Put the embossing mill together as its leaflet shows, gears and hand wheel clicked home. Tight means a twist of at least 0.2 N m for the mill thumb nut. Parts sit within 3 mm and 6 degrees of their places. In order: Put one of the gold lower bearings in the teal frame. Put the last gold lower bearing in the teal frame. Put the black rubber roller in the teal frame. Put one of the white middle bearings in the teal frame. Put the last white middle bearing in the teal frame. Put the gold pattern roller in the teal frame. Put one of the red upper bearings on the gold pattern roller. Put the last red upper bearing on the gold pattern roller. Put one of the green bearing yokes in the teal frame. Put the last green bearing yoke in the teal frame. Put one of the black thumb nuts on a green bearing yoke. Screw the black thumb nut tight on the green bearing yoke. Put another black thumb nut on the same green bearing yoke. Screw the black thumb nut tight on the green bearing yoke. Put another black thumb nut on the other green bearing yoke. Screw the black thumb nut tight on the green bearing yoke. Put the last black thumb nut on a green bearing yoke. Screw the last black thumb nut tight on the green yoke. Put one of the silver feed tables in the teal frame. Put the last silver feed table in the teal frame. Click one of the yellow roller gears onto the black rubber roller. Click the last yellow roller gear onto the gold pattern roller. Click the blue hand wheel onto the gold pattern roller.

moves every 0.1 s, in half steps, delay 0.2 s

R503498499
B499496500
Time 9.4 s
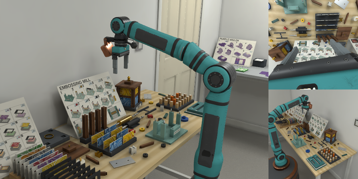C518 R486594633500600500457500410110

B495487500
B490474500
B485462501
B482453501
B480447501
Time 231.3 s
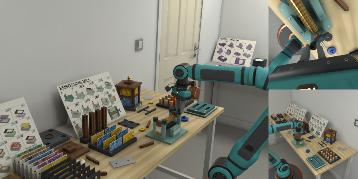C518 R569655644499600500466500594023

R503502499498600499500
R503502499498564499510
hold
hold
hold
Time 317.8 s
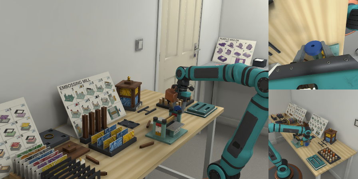C518 R575664668488599487577501437053

R503512486
R497508490
hold
R498500495
hold
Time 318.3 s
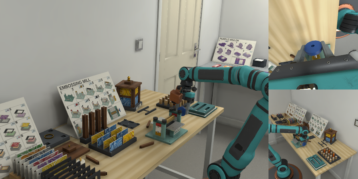C518 R576666664489598486580500440053

hold
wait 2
R499498497
R496498492
R493498489
R493498489
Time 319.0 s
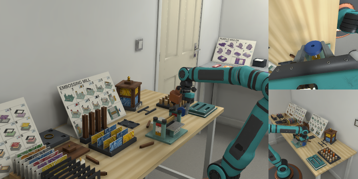C518 R575666663489598486580500440053

R493498489
R493498489
R492498487
R492498487
R492498487
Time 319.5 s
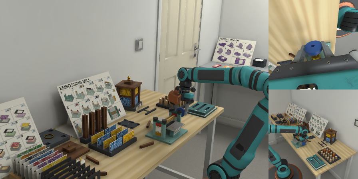C518 R573666661489598486580500440053

R494498487
R493498489
R493498489
R491498488
R492498487
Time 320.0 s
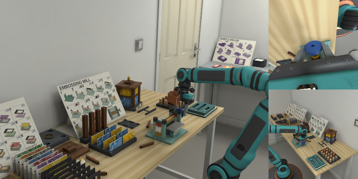C518 R572666658489598486580500440053

R494498487
R494498487
R501498498
hold
hold
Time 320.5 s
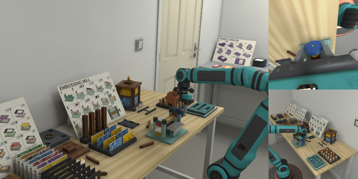C518 R571666657489598486580500440053

hold
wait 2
R500498500
R505498504
R508498507
R509498510
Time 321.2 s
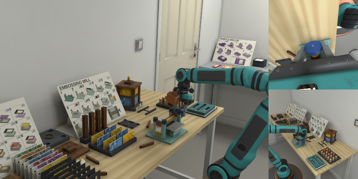C518 R571666657489598486580500440053

hold
hold
hold
R501498498
R498498495
hold
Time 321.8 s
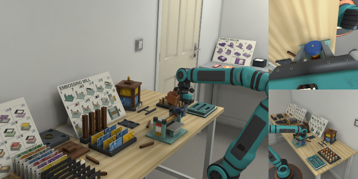C518 R571666658489598486580500440053

R498498495
hold
R501500498500500500514
hold
hold
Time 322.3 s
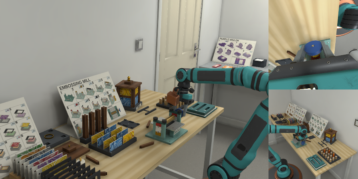C518 R571666657489598486580500440066

hold
R500494500
R504478501
R505456504
R509426510
R511400512500500500513
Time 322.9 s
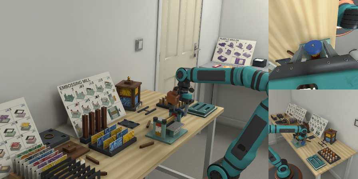C518 R571663657489598486580500440067

R509378512
R506366506
R504368501
R503380499
R501404498
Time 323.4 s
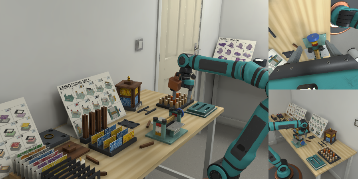C518 R572639659489598486580500440080

R500430500
R500458500
hold
hold
R503498499
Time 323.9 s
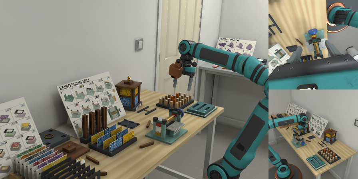C518 R572626659489598486580500440080

hold
hold
hold
hold
hold
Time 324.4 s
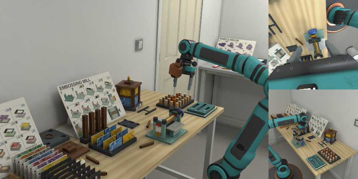C518 R572626659490598486580500440080

hold
hold
hold
hold
hold
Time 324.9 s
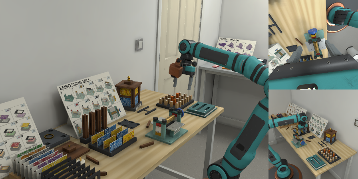C518 R572626659490598486580500440080

done
